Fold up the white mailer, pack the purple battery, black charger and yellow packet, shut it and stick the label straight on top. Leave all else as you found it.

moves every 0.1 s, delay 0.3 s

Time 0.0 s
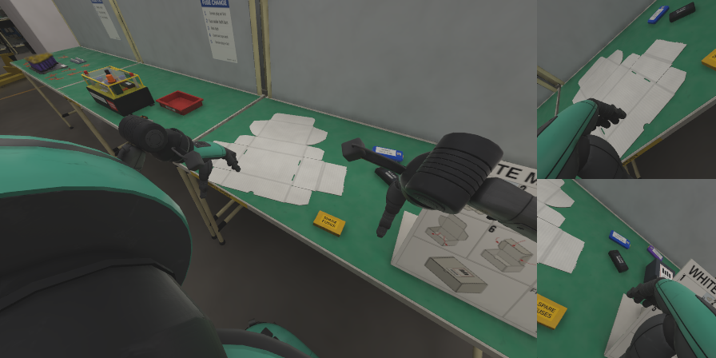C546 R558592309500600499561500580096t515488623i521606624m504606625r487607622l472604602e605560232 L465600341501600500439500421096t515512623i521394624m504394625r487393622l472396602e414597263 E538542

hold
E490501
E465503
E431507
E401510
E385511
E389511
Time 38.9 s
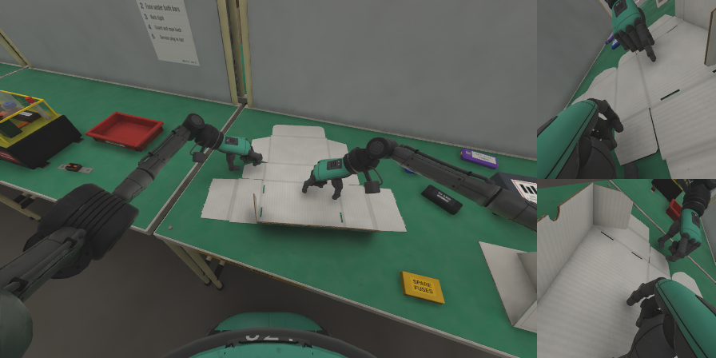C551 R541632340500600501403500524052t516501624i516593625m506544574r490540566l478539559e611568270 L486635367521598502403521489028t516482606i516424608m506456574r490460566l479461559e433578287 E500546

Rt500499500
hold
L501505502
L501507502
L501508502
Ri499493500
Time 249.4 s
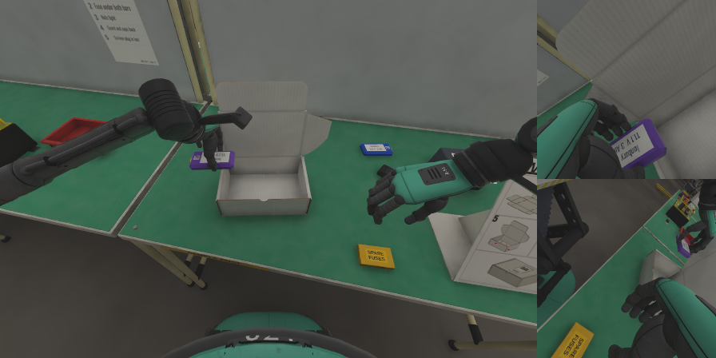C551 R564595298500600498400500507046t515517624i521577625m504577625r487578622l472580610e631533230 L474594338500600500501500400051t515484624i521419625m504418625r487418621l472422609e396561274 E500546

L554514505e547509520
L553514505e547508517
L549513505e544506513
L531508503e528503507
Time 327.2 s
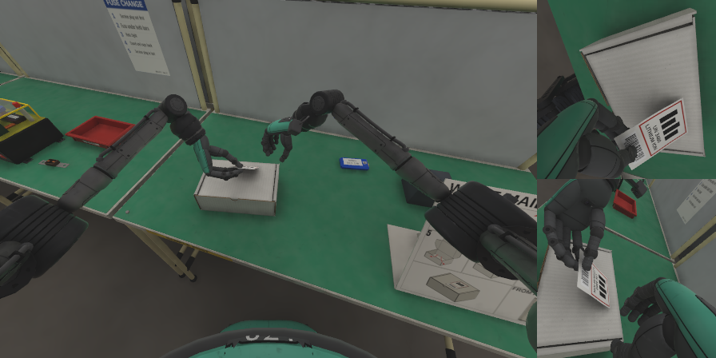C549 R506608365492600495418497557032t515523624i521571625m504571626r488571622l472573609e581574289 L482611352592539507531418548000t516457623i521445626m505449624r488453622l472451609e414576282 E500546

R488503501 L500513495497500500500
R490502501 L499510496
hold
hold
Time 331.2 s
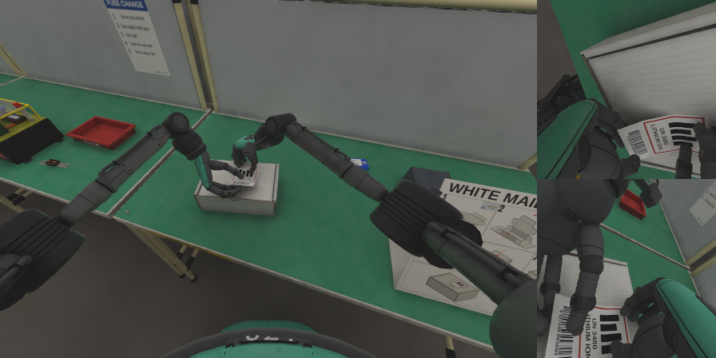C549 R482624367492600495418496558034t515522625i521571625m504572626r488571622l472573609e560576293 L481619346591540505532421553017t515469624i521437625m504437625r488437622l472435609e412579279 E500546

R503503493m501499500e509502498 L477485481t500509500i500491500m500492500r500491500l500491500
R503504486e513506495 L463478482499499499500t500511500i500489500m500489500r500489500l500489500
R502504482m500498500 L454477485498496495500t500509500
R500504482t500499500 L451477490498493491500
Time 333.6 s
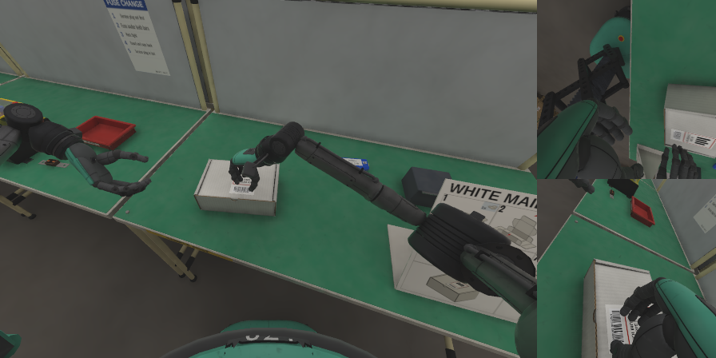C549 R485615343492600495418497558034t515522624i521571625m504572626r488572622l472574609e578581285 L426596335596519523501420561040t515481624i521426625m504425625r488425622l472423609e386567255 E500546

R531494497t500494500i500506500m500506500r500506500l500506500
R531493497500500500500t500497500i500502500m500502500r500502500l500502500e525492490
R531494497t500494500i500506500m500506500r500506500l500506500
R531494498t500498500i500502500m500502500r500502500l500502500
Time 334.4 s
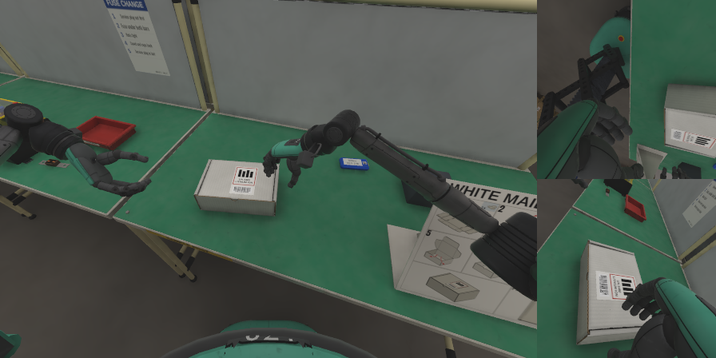C549 R511608341492600495418496558055t515512624i521582625m504582625r488582622l472585609e598577277 L426596335596519523501420561040t515481624i521426625m504425625r488425622l472423609e386567255 E500546

R519496499
Rl500502500
hold
hold
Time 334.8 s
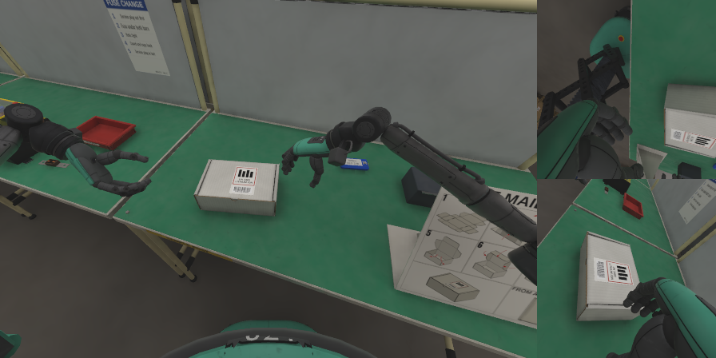C549 R524605340492600495418496558067t515506624i521588625m504588625r488589622l472589609e606574271 L426596335596519523501420561040t515481624i521426625m504425625r488425622l472423609e386567255 E500546

hold
hold
R500500499
R499500499
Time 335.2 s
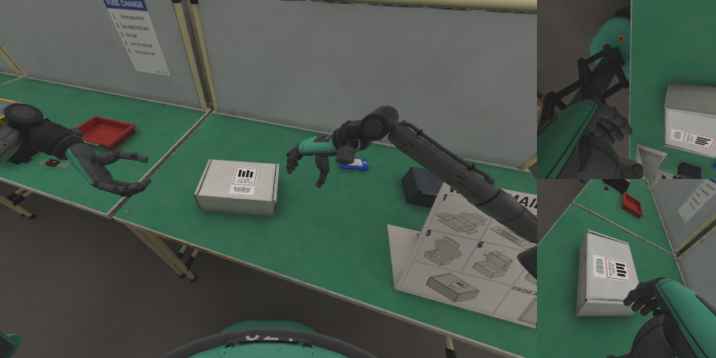C549 R526605340492600495418496557070t515505624i521589625m504589625r488590622l472591609e607573271 L426596335596519523501420561040t515481624i521426625m504425625r488425622l472423609e386567255 E500546

hold
hold
hold
hold
hold
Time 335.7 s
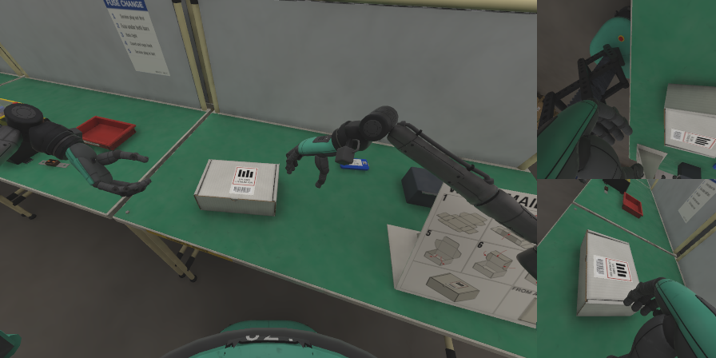C549 R525605340492600495418497558070t515505624i521589625m504589625r488590622l472591609e607573271 L426596335596519523501420561040t515481624i521426625m504425625r488425622l472423609e386567255 E500546

hold
hold
hold
hold
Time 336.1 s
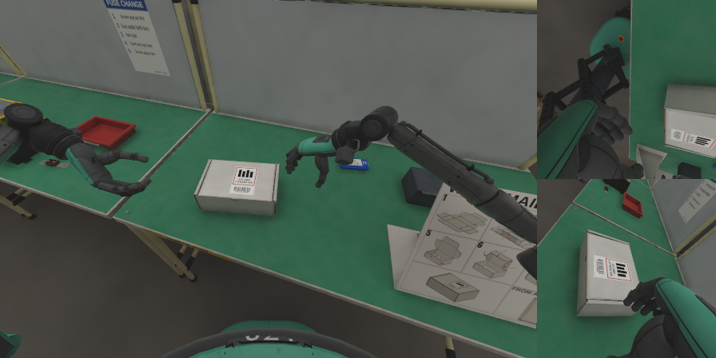C549 R525605340492600495418497558070t515505624i521589625m504589625r488590622l472591609e607573271 L426596335596519523501420561040t515481624i521426625m504425625r488425622l472423609e386567255 E500546

hold
hold
hold
hold
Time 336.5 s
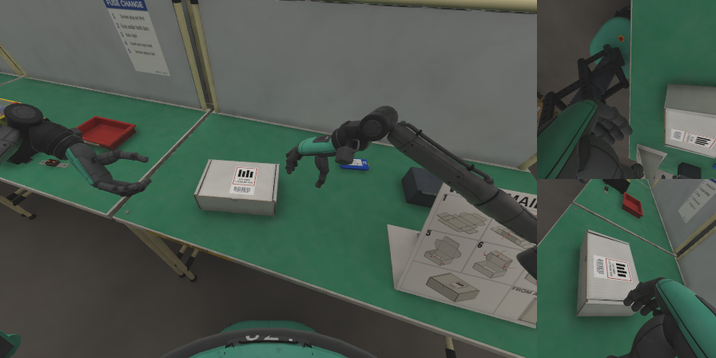C549 R525605340492600495418497558070t515505624i521589625m504589625r488590622l472591609e607573271 L426596335596519523501420561040t515481624i521426625m504425625r488425622l472423609e386567255 E500546

done
